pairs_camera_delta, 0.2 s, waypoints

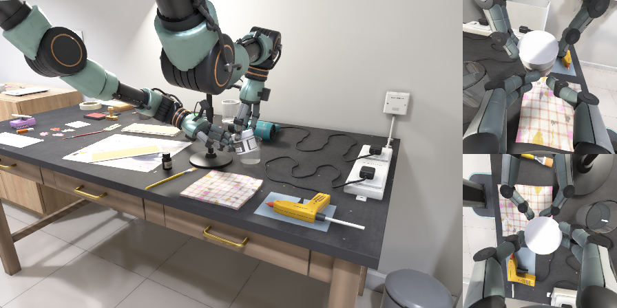R 29 -57 866, -21 91 35, 36 -26 89, 49, tips 0 -29 144, 12 37 148, -12 37 145. L -5 -21 891, 84 49 -21, -37 26 -89, 15, tips 0 18 144, 12 -7 139, -12 -19 145. Camera 406, 0 -93 -36

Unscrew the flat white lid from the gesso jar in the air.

R: position x=-9 y=+1 z=+2 rotation rx=+4.2 ry=-17.8 rz=-5.2 grip=-15 thumb thumb_x=+0 thumb_y=+27 thumb_z=-10 index index_x=+0 index_y=-29 index_z=-8 middle middle_x=+0 middle_y=-28 middle_z=-5 | L: position x=+9 y=-4 z=-5 rotation rx=+0.1 ry=+0.6 rz=-0.2 grip=+1 thumb thumb_x=+0 thumb_y=-4 thumb_z=-1 index index_x=+0 index_y=-9 index_z=+6 middle middle_x=+0 middle_y=+4 middle_z=-1
